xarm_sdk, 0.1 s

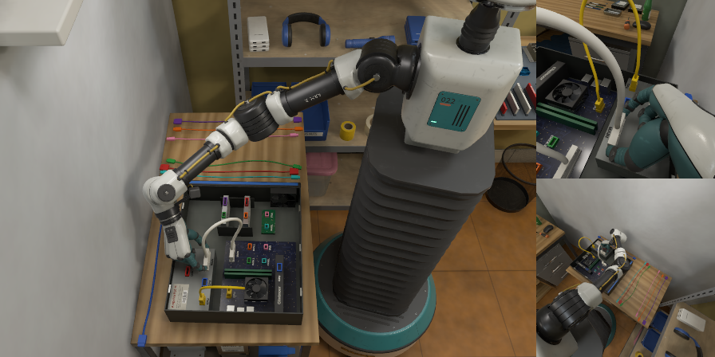R 382 -534 98, -11 47 -87, 97 23 0, 30, tips 20 16 124, 21 77 126, 6 45 63, -10 43 56, -22 41 51. Base. Camera 869 -214 1215, -57 -16 -81, -26 96 0
arm.set_servo_cartesian([381.8, -534.0, 98.3, -180.0, -29.1, 103.1])
arm.set_gripper_position(265)
arm.move_thumb(19.6, 16.1, 124.3)
arm.move_index(21.1, 77.1, 125.7)
arm.move_middle(6.5, 44.9, 62.8)
arm.move_ring(-10.2, 43.4, 55.7)
arm.move_little(-21.7, 41.4, 51.1)
base.move(0.0, 0.0, 0.0)

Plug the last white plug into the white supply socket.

arm.set_servo_cartesian([381.1, -534.0, 97.7, -180.0, -28.9, 103.4])
arm.set_gripper_position(291)
arm.move_thumb(20.6, 13.1, 124.3)
arm.move_index(23.1, 80.1, 125.7)
arm.move_middle(6.5, 44.7, 62.9)
arm.move_ring(-10.3, 43.7, 55.4)
arm.move_little(-21.0, 40.7, 51.4)
base.move(0.1, 0.0, 0.0)
